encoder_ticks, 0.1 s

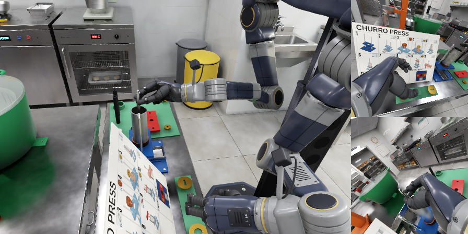R joints -107 25 77 103 -84 -52 135, 518 -39 263, 91 30 -29, 32 -95 2, 5, tips 16 35 125, 24 56 126, 7 56 125, -10 43 56, -22 41 51. L joints -1 15 61 106 49 -114 -15, 387 287 191, 7 -74 -67, -100 -9 0, 59, tips 15 -9 124, 23 -84 125, 6 -84 125, -10 -41 66, -21 -39 60. Torso joints 616. Base. Camera 532 580 643, -17 -79 -59, -98 18 4
835,2337,2926,3216,1097,1460,3580,5,16,35,125,24,56,126,7,56,125,-10,43,56,-22,41,51,2039,2224,2747,3256,2604,750,1873,59,15,-9,124,23,-84,125,6,-84,125,-10,-41,66,-21,-39,60,616,0,0,2048

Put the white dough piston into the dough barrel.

842,2325,2910,3216,1105,1449,3581,9,16,33,125,24,58,126,7,58,125,-10,44,56,-21,41,51,2039,2225,2747,3257,2604,749,1873,59,15,-8,124,23,-84,125,6,-84,125,-10,-41,65,-21,-39,60,615,0,0,2048
